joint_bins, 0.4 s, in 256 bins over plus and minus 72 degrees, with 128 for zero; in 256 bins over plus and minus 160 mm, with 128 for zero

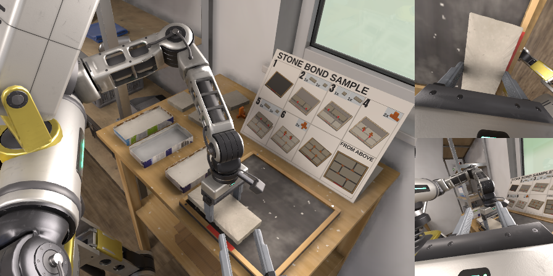R joints 29 79 -49 112 4 59 -113, 362 -182 223, 9 98 16, 100 -9 0, 52. L joints 103 14 -116 101 -81 65 20, 394 16 50, 0 0 -100, -88 -47 0, 86. Torso joints 386. Base. Camera 234 -462 726, 18 73 -66, 97 -24 0

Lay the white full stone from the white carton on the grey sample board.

128 128 128 128 128 128 128 121 126 128 126 129 124 125 131 166 128 128 128 128
